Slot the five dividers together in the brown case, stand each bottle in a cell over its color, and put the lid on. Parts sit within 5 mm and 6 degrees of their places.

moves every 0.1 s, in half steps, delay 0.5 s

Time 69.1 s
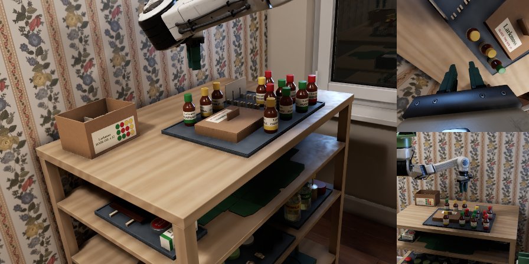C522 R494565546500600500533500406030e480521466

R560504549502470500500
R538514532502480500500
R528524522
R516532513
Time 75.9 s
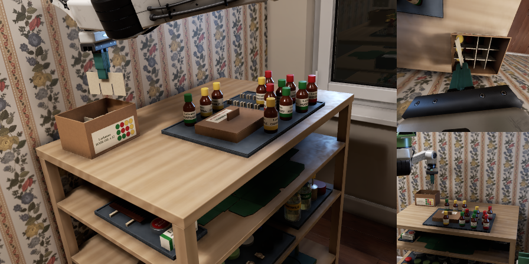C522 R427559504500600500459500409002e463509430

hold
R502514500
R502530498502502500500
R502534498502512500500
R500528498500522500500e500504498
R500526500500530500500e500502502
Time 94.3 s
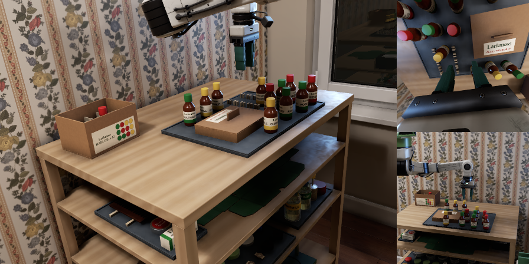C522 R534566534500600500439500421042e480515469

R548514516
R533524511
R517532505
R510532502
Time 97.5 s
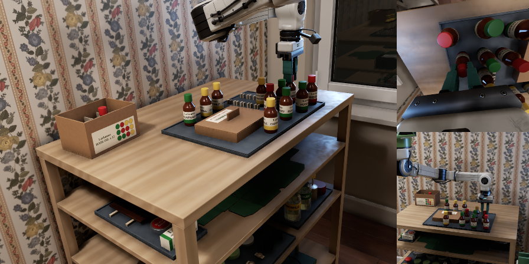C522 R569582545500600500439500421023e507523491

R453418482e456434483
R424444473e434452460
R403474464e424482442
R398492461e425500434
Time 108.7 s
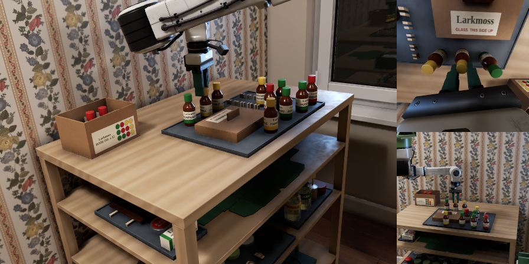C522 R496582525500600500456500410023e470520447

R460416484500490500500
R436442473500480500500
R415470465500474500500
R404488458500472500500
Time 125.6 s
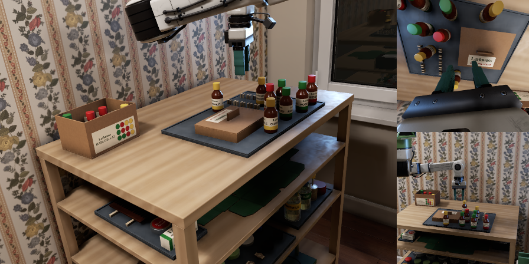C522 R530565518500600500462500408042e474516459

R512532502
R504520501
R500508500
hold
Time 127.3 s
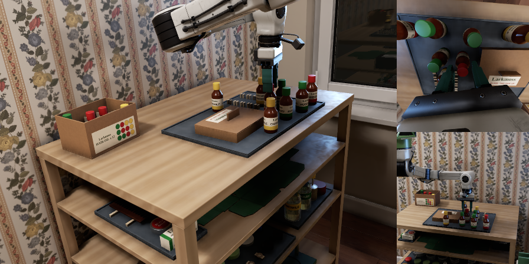C522 R549582522499600500454500411042e484525471

hold
R500500500500500500466
hold
hold
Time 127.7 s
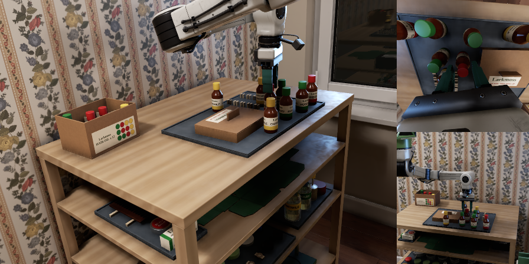C522 R549582522499600500454500411042e484525471

hold
hold
hold
hold
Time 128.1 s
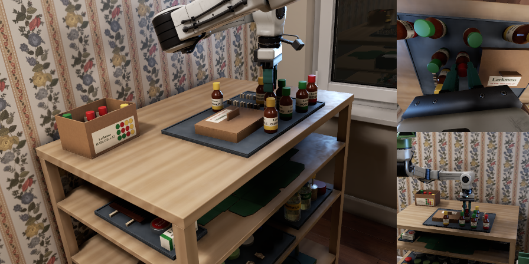C522 R549582522500600500454500411023e484525471

R500470500
R500440500
R502410500e493452515
R500394498e493440517
R491386496e487420512
R477394493e476412495
R445420487e462432466
R417450477e451464437
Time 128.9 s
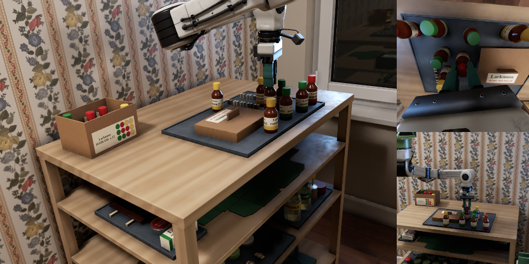C522 R548576523500600501454500411023e484522471

R397476473e449482420
R391492472500502500500e449470410
R389500472e455468409
R388498469e463482411
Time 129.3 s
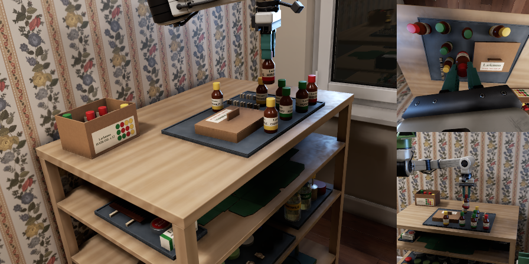C522 R546554522499600501454500411023e481507473

R390498470e470496415
R389498472e476500418
R389498472e482500425
R391500472e487500432
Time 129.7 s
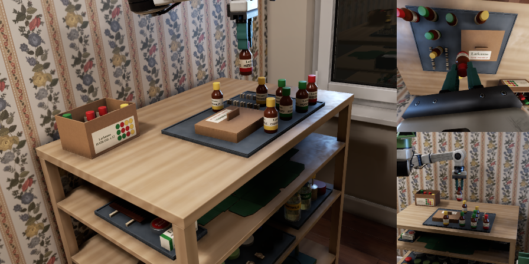C522 R527547517500600501454500411023e470500458

R391498472500502502500e490500437
R389500472e493494444
R389498472
R389498472500500500500
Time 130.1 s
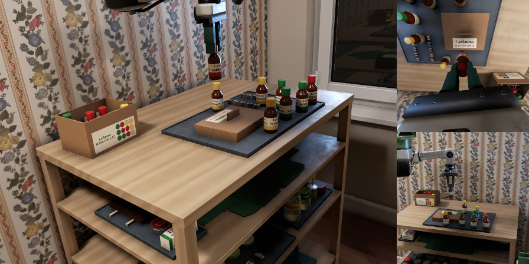C522 R503547511500600501453501411023e463498439

R391496472e499520463
R392500470500502500500e501524474
R391500472e502520482
R393498473
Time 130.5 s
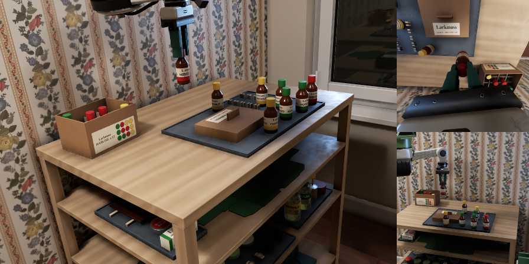C522 R480547505500600500453500412023e461498425

R407502475
R422502480
R444512487
R463524493
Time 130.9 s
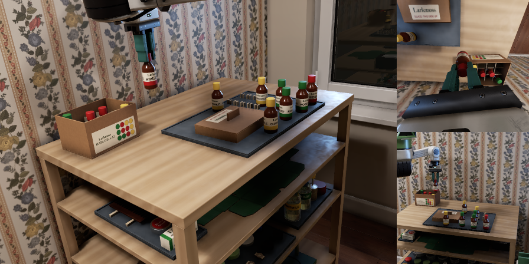C522 R457547499500600500452500412023e461501417

R480532496e501504496
R490530498e501502496
R496518499e501502496
hold
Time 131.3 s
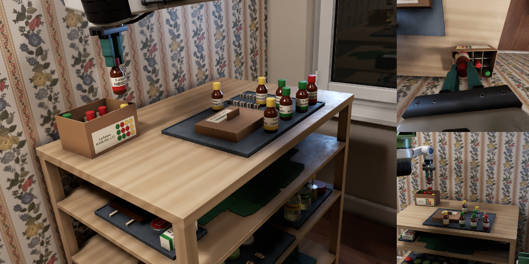C522 R437548494500600500452500412023e461501415

hold
hold
hold
R502518498500502500500
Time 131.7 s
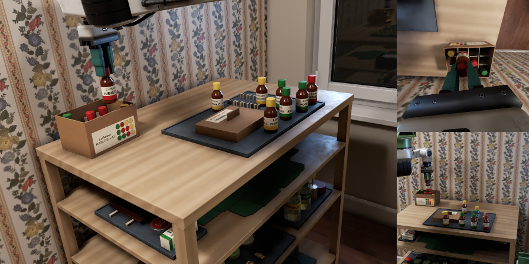C522 R432554492500600500452500412023e461503415

R502536498498502500500
R503548496
R502548498
R502544498
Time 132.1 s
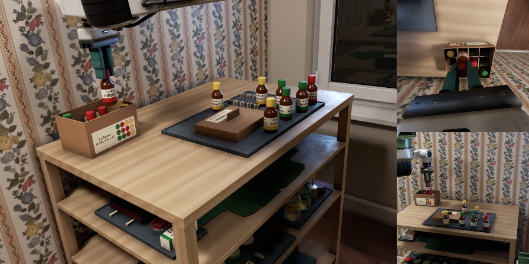C522 R432555492500600500452500412023e461503415

R502542498e502518498
R500548498e502518500
R500556500
R500556500
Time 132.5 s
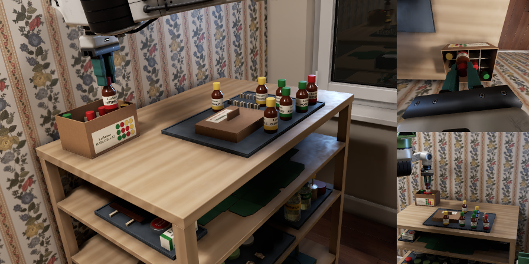C522 R432561492500600500451500413023e461506415

R502548500
R500536500
R500526500
hold
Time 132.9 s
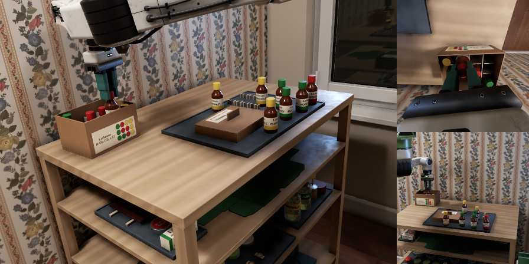C522 R432571492500600500451500413023e462511415

hold
hold
R500502500500500500510
R500500500500500500507
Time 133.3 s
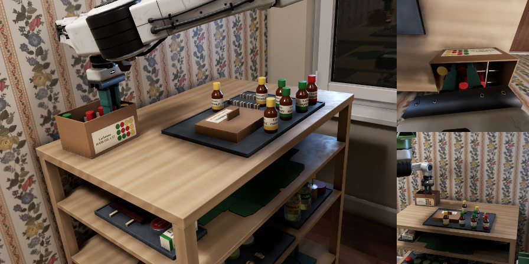C522 R432582492500600500451500413023e463517416

hold
hold
hold
hold
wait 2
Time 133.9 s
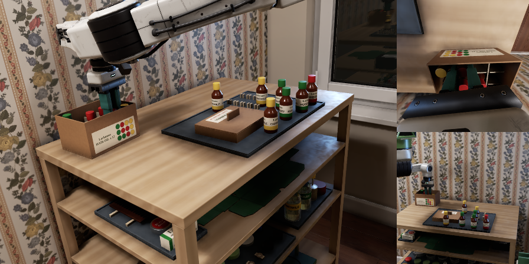C522 R432583492500600500451500413023e463518416

R502474500
R504444501
R520416504e491456492
R542412513500500500512e491452494
R577440524e495474503
R606476531e500502510
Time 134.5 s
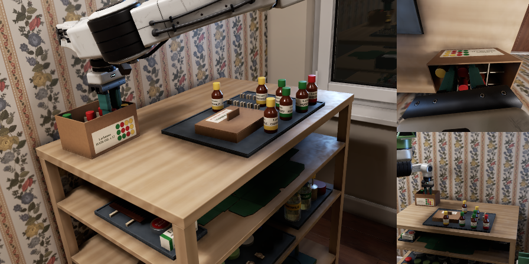C522 R432583492500600500451500413030e463518416

R621496536e501508515
R623500537
R621500536
R621500536
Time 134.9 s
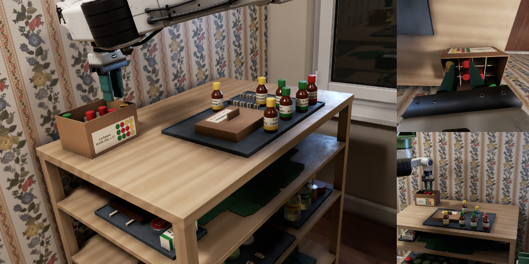C522 R436568493500600500451500413030e462510414

R622500534e506510552
R624500535e508506561
R623500537e511508567
R621500536e516510575
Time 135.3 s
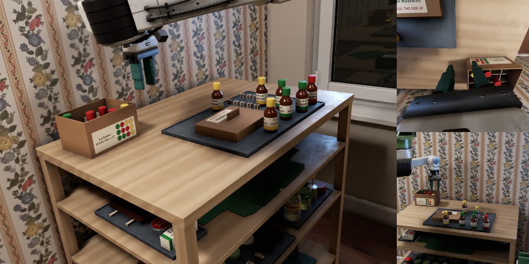C522 R460565500499600500451500413042e462511418

R622500534e522510582
R622498534e527508587
R621498536e533508590
R621500536e540506594
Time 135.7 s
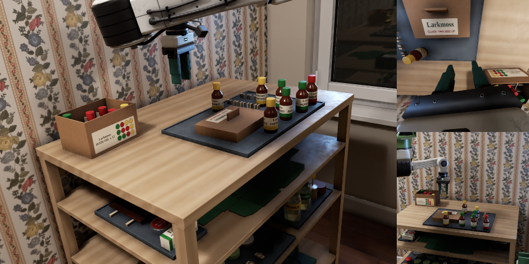C522 R485566508499600500451499413042e463513428

R621500536
R621500536
R621500536
R622500534e571502592
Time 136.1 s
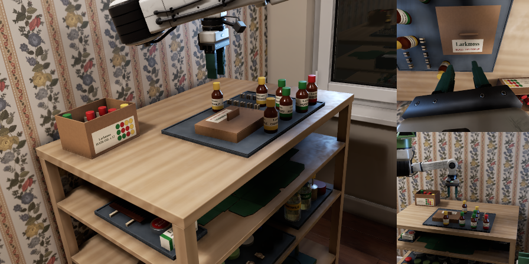C522 R511566515500600500451499413042e468515446

R622500534e578496589
R621498536e583494584
R619498536
R612500533
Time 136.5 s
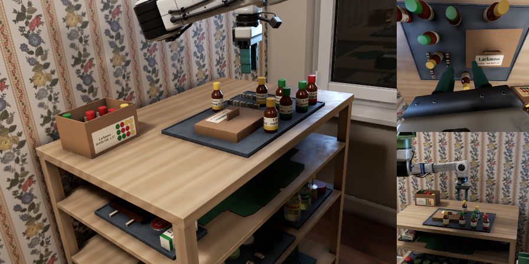C522 R536566523500600500451500413042e478517466

R591504526
R567508520
R544514513
R529524508e524506511
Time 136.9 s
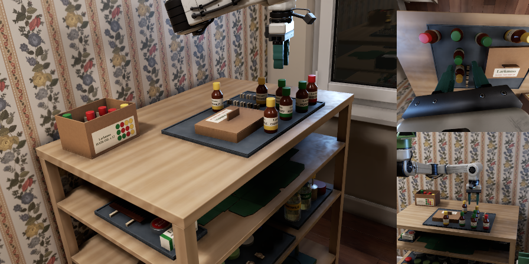C522 R562566530500600499451499413042e494516485

R517530505
R509530504
R504520501
hold
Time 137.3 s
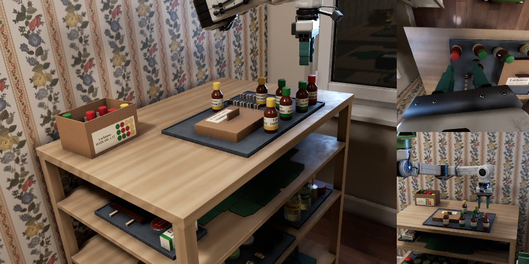C522 R581566536500600499451499413042e510517496

hold
hold
hold
R500518502
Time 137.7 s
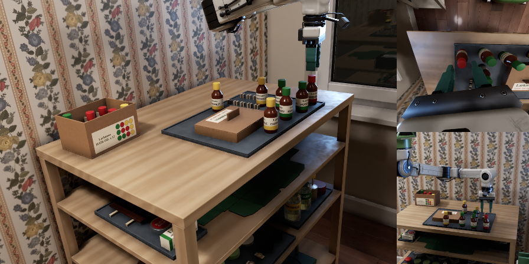C522 R586572537500600500451499413042e514519497

R497536505
R497544504
R500536502
R500524500
hold
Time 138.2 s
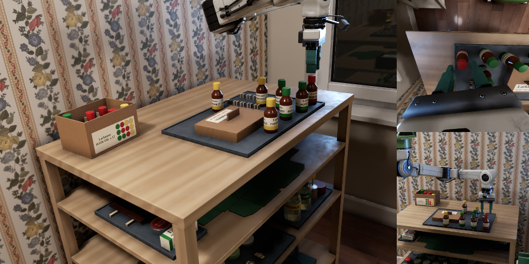C522 R586573537500600500451500413042e514519497

hold
R500498500500498500460
R500498500500498500460
R500500500500500500460
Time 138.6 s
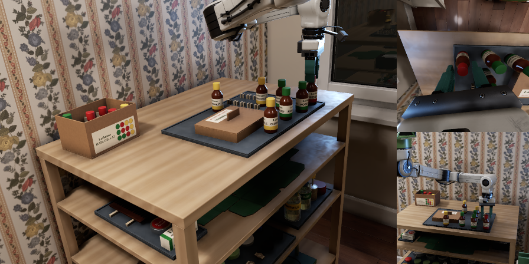C522 R585582538500600500451500413042e515524496

hold
hold
R500498498500500500468
hold
hold
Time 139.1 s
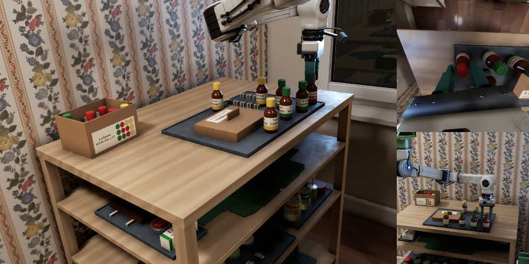C522 R585582538500600500452500412042e515524496

hold
hold
hold
hold
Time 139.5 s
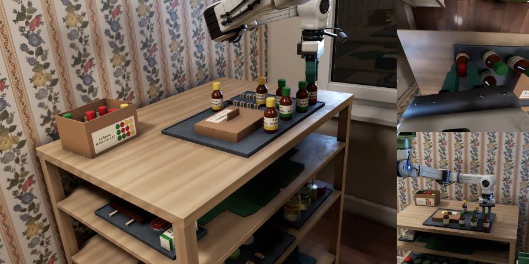C522 R585582538500600500451500413023e515525496

R502470500e497480505
R500438500e496462511
R500408500e493450513
R498394500e495444513
R490386498e488444508
R475394493e475430501
R444422487e448432484
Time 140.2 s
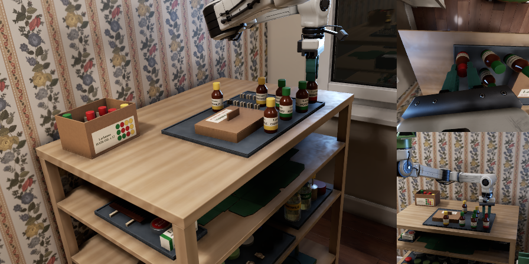C522 R585578538500600500451500413023e514523496

R413450478500500500500e422458460
R395478475e411486444
R389492474e413492436
R389500474e414476430
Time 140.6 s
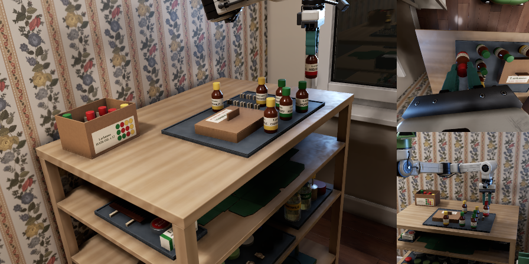C522 R584557538500600500451500413023e513512498

R389500474e419478425
R389500474e428492422
R389498474e434502420
R387500473e441500419
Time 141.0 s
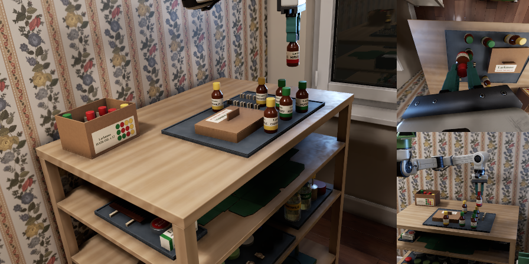C522 R566548533500600500451501413023e499503491

R387498473e447500418
R389498474e455502420
R389498474e459500418
R389500474e465498422
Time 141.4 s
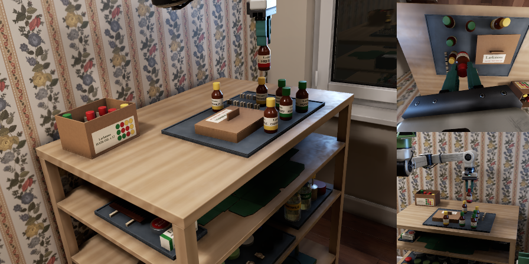C522 R542548528500600500451500413023e482500476

R389500474e470500425
R389498474e477498432
R389496474e479496431
R389498474e484496438
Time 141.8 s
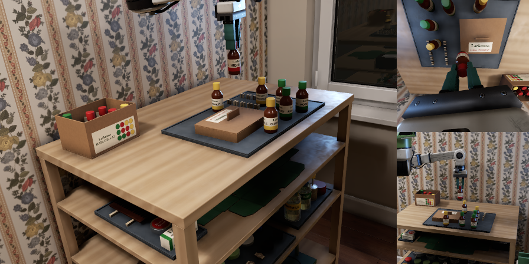C522 R519548522501600500451500413023e471500459

R389498474e488494447
R389500474e491494453
R387500473e493498454
R389498474e495494464
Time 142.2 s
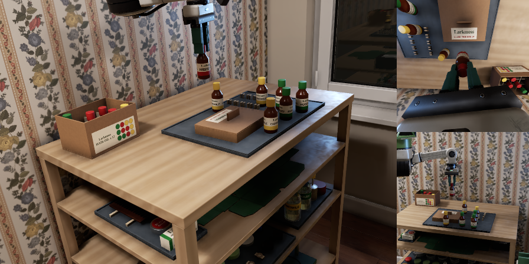C522 R495548517500600500451500413023e464500443

R389498474e496492469
R389500474e498496481
R387498473e499494484
R389498474e500488492
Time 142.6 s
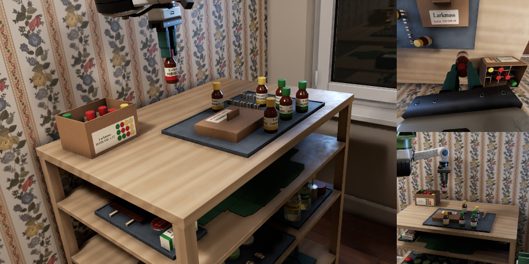C522 R472548511501600500451500413023e462499431

R389500472e500488500
R389498474
R393498476
R408500480
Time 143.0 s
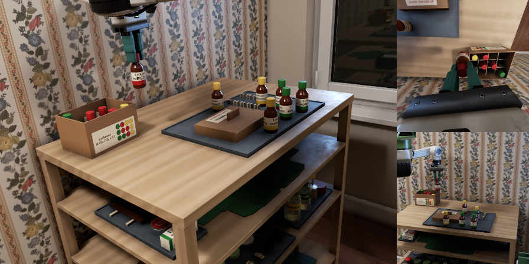C522 R448548506501600500451500413023e461499425

R426504483
R447512489
R464522495
R480530498
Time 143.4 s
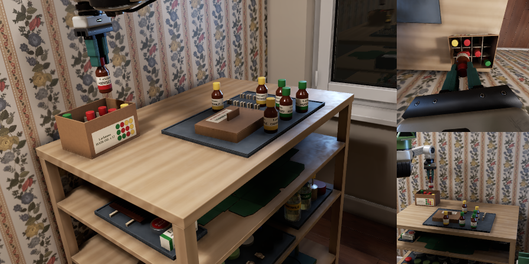C522 R425548500501600500451500413023e461497426

R490532498
R496522499
hold
hold
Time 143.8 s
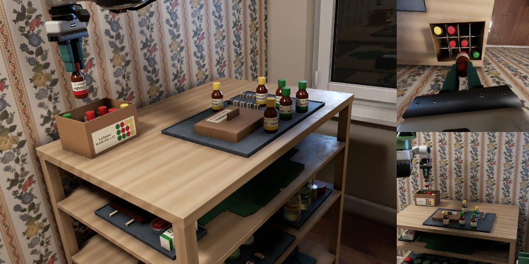C522 R410550496501600500451500413023e462496432

hold
R502498500
hold
hold
